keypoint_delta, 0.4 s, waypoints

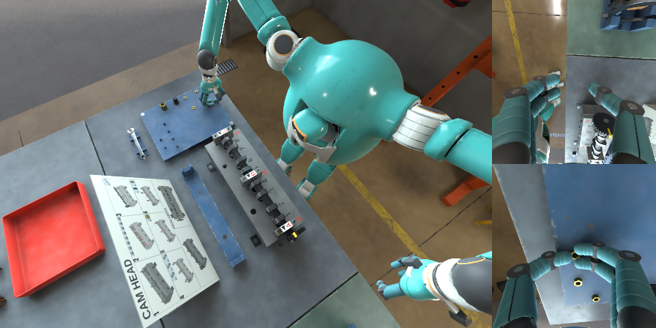R -159 822 682, -4 100 -3, -85 -5 -53, 2, tips 0 -11 129, 12 9 130, -12 8 131. L 341 594 -28, 1 100 0, -85 1 -53, 42, tips 0 31 145, 12 -29 146, -12 -29 147. Base. Camera 822, -1 91 41, 100 1 0

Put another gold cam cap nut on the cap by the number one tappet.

R500489500496499498504500503t500506497i500495497m500494497 L500500500496500498503500502t500499500i500500500m500500500
